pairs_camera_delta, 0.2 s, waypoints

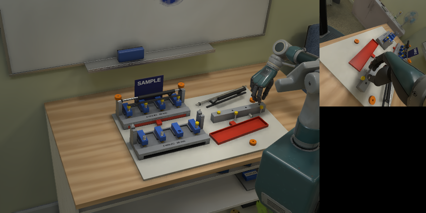R 429 -34 1899, -4 80 60, -79 34 -51, 16, tips 15 31 124, 24 63 126, 7 62 125, -10 40 66, -21 39 60. Camera 1197, 4 -80 -60

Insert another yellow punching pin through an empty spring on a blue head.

position x=+13 y=+9 z=+19 rotation rx=+0.0 ry=+0.1 rz=+0.2 grip=-1 thumb thumb_x=+0 thumb_y=+0 thumb_z=+0 index index_x=+0 index_y=+0 index_z=+0 middle middle_x=+0 middle_y=+0 middle_z=+0 ring ring_x=+0 ring_y=+1 ring_z=+0 little little_x=+1 little_y=+0 little_z=+0
